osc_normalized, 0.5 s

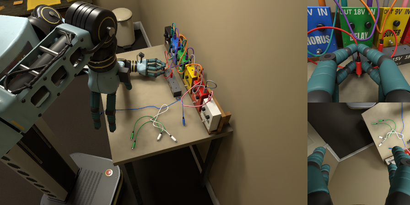R 409 -32 445, 0 0 -100, 0 100 0, 112, tips 19 -66 131, 19 66 131, -19 66 131, -19 -66 131. L 411 525 58, 97 22 -10, 22 -98 0, 0, tips 19 4 132, 19 -9 133, -19 -12 131, -19 12 131. Base. Camera 604 -349 888, -17 60 -78, 97 23 -4

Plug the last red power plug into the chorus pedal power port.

[0.006, 0.004, -0.002, 0.000, 0.000, 0.000, -1.00, 0.000, 0.000, 0.000, 0.000, 0.000, 0.000, 0.000, 0.000, 0.000, 0.000, 0.000, 0.000, -0.109, -0.013, 0.084, 0.007, -0.019, -0.045, 1.00, 0.000, -0.074, -0.050, 0.000, 0.121, -0.077, 0.000, 0.120, -0.069, 0.000, -0.115, -0.068, 0.000, 0.000, 0.000]
